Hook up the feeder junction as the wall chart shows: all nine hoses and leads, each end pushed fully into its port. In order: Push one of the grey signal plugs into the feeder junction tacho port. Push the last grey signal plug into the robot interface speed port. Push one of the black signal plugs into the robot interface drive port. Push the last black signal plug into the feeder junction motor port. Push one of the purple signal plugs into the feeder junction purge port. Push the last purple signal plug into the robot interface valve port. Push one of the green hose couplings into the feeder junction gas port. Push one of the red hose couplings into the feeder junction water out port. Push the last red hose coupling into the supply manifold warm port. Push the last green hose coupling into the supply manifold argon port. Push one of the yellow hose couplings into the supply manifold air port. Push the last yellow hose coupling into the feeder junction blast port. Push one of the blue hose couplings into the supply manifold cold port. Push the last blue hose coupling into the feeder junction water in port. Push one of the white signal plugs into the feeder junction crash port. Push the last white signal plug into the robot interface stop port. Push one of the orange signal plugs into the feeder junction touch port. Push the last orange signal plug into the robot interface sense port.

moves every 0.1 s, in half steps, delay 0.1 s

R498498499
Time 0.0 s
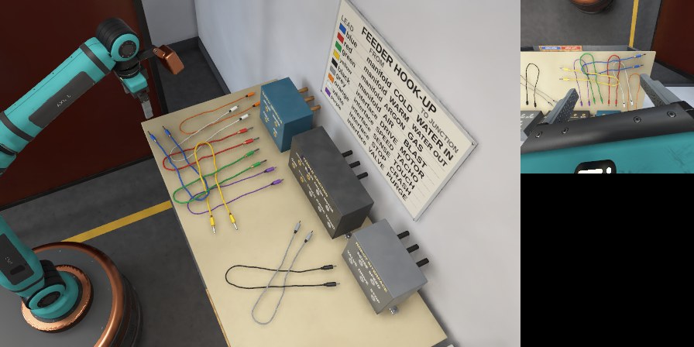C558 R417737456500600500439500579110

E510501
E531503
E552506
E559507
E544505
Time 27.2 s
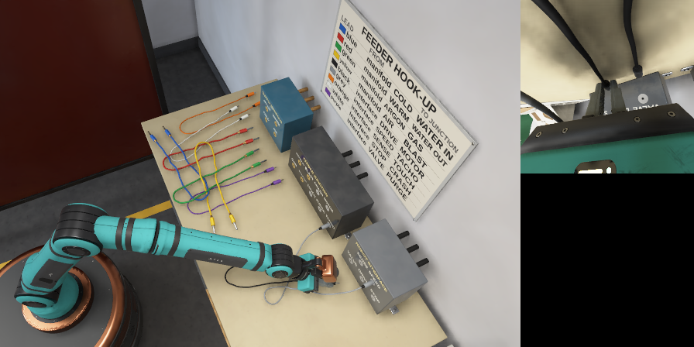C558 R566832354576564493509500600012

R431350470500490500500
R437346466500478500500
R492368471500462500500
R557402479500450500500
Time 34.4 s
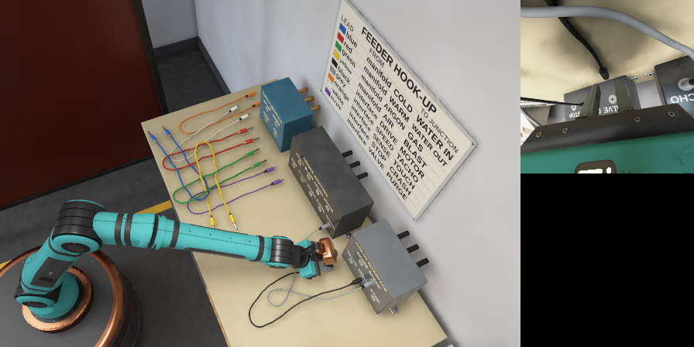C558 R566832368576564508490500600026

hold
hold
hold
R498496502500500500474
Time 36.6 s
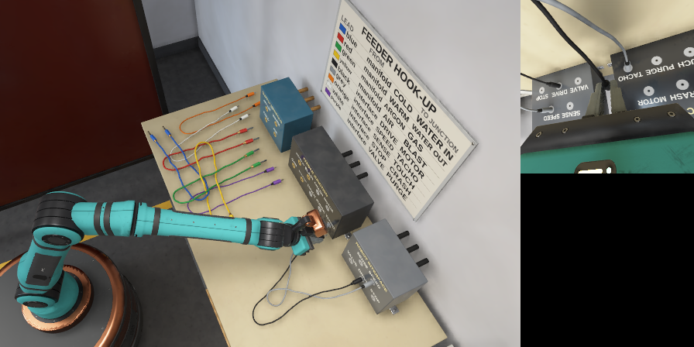C558 R555813387572564525467501594012

R495472609
R518488575
R523498541
R516500518
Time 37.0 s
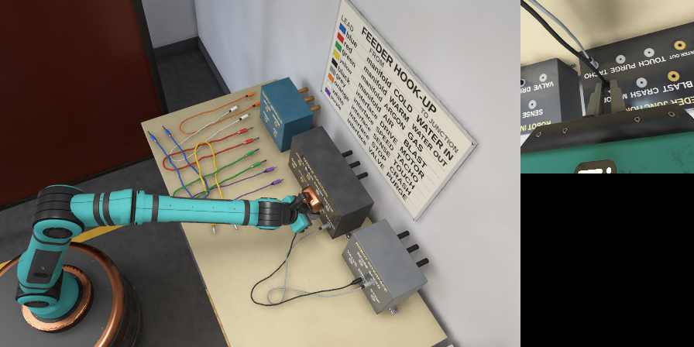C558 R554809404569565532458500591012

hold
hold
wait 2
R499496502
R503496504499500497500
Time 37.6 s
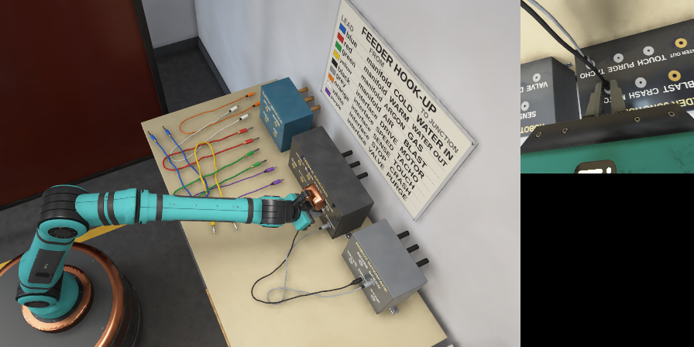C558 R556809405569565533458500591012

R507496503
R511496505
R511496505501500498500
R510496507
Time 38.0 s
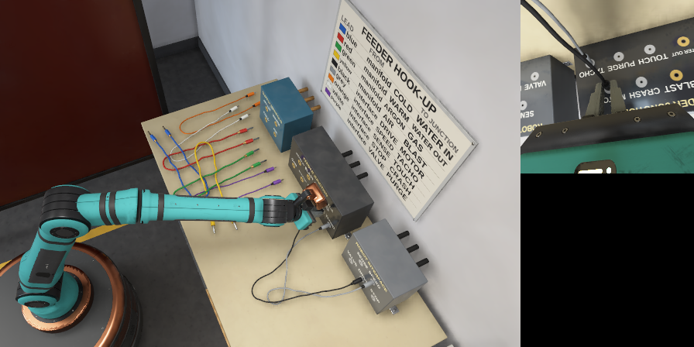C558 R557809406570564532458500591012

R510496507
R512496508
R512496508
R514496509
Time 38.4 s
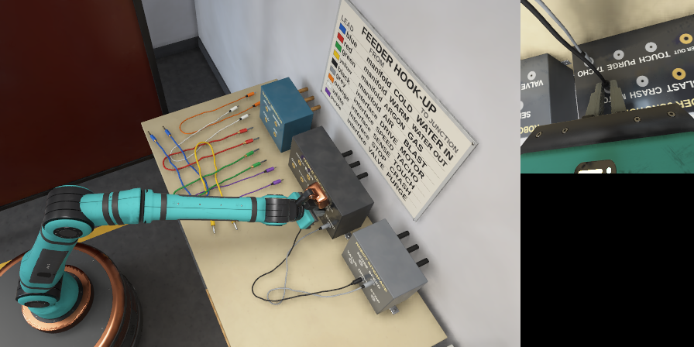C558 R559809407570564532458500591012

R514496509
R515496509
R515496509
hold
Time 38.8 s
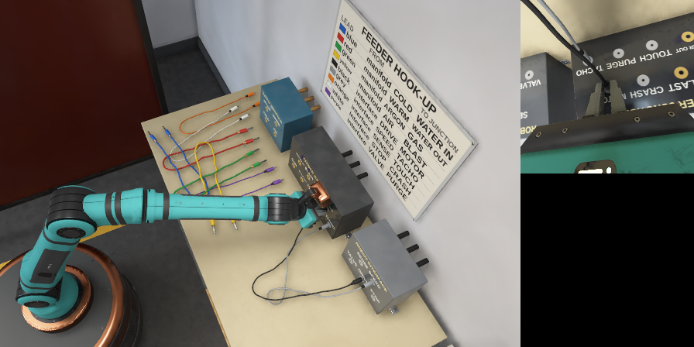C558 R560809407569565532458500591012

R505496504
R501496503
R497496501
R496496500
R494496499
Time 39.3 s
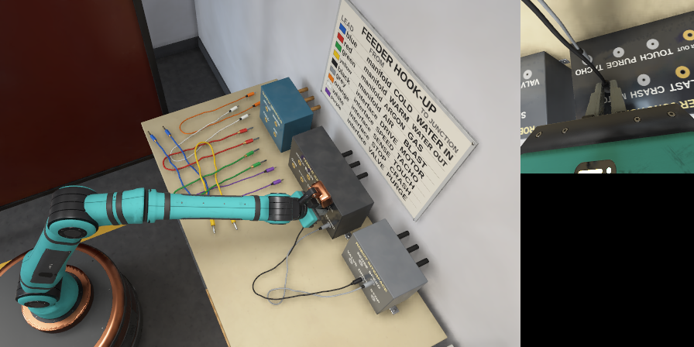C558 R561809408569564532458500591012

hold
hold
hold
R494496499500500500514
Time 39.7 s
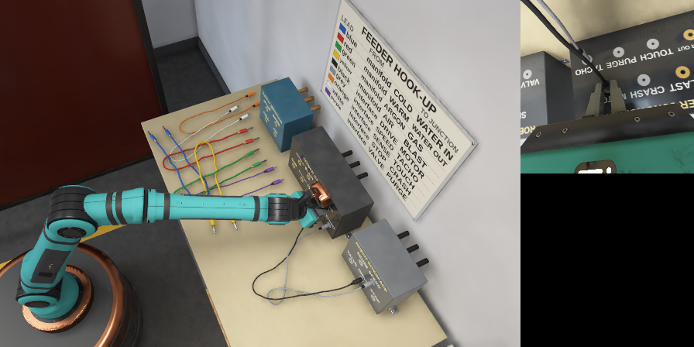C558 R561809408570563533458500591012

hold
hold
hold
R490486498
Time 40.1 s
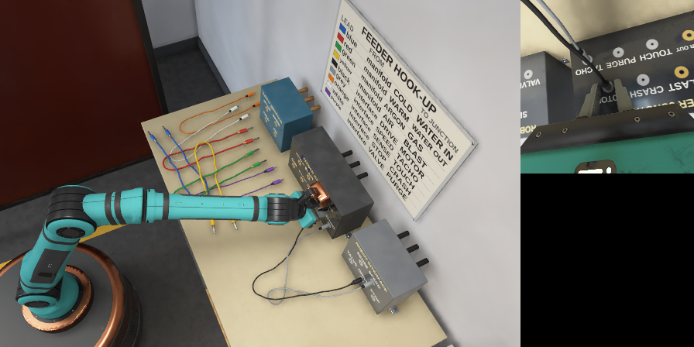C558 R560809407570563532458500591026

R474464490
R444450503
R410450527
R385476563
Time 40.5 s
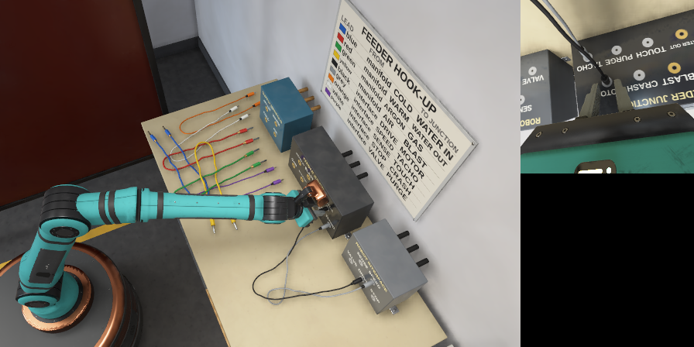C558 R556805407570564533458500591026

R373512593
R371546612499500502503
R374568620
R376576621
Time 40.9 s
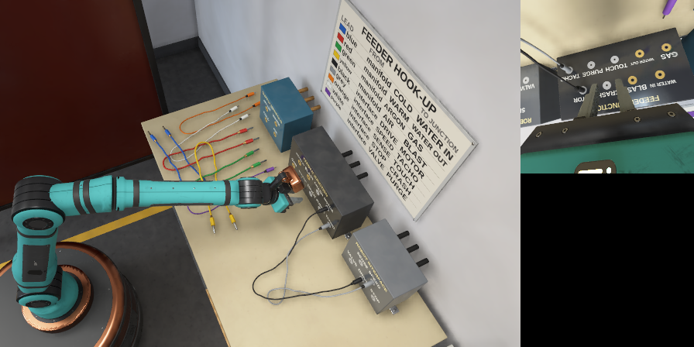C558 R537807421570564532458500591029

R377574619
R389566607
R409550588
R437534561
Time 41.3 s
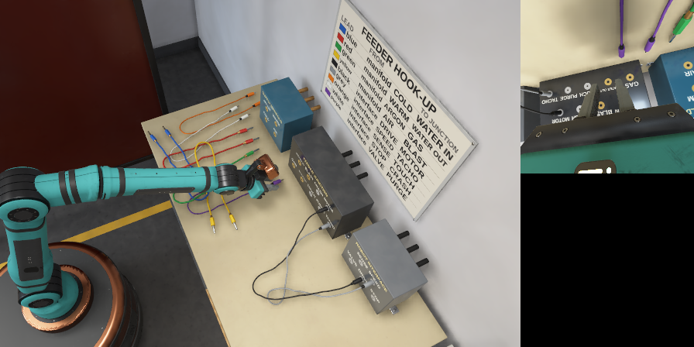C558 R519818439570564532458500591029

R463518533
R482506516500498500500
hold
hold
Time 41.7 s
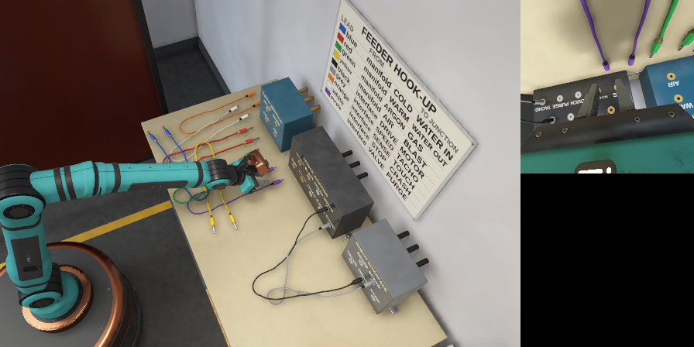C558 R513822444570564532458500591029

hold
hold
R513504506500500500497
R531514514
R551532524
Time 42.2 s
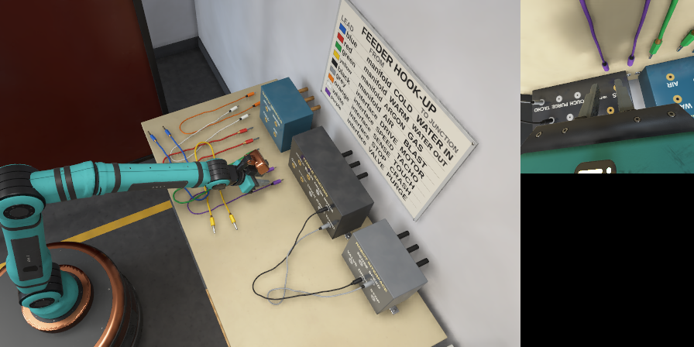C558 R514822445570564533457500591026

R562544529500502500500
R553554525
R537556520
R519548511
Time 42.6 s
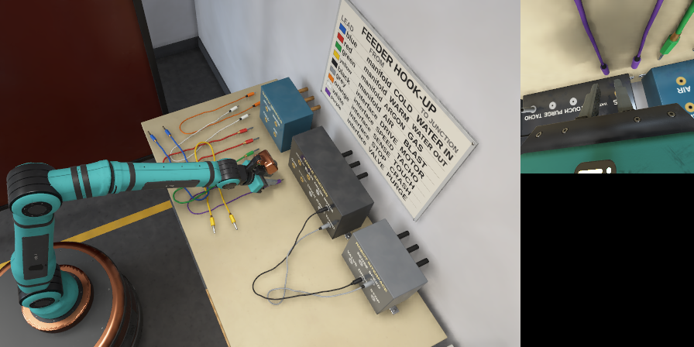C558 R522829448570564532458500591026

R506538505
R499522502
hold
hold
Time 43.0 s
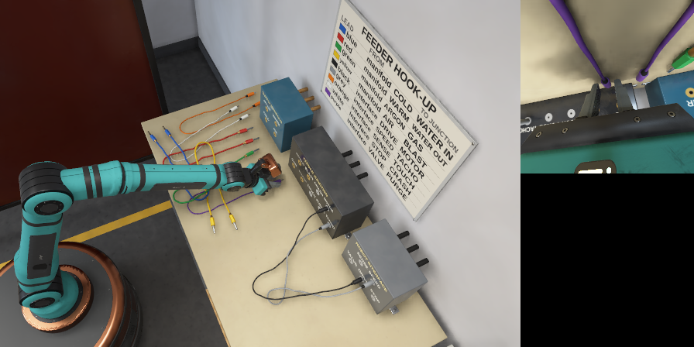C558 R525836450570564532458500591026

hold
R498498499500500500474
hold
hold
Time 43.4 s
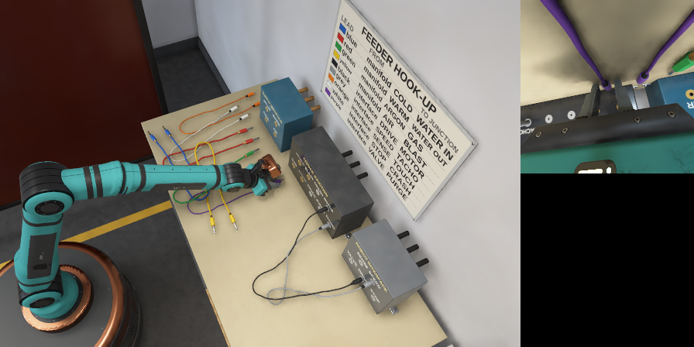C558 R525836450570564532458500591025

hold
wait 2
R496472498
R494444495
R490404482
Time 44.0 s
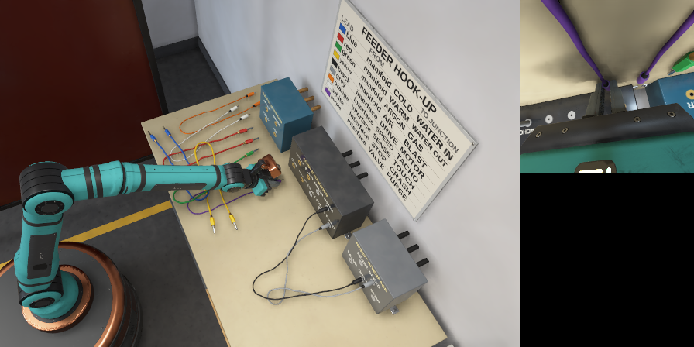C558 R525836450570564532458500591012

R489378462
R500372428
R515382395
R538398374
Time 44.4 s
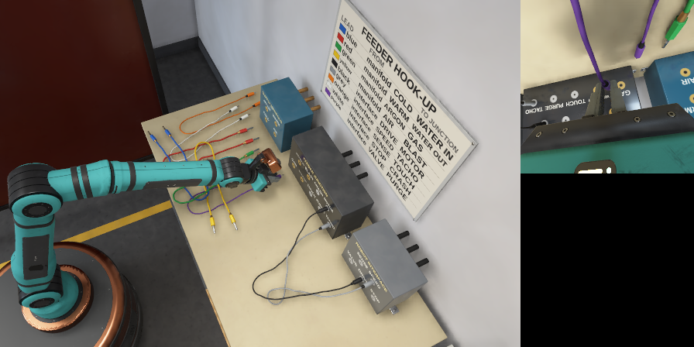C558 R524820445570564532458500591012

R561412367
R581424368
R594440376
R601484399
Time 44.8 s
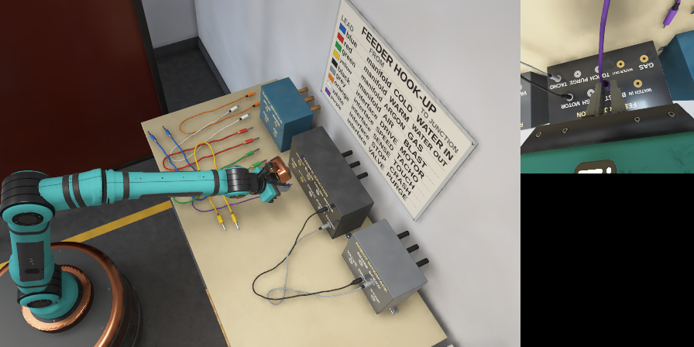C558 R532806425569564532458500591012

R599536429
R579588464
R554618488
R532612502
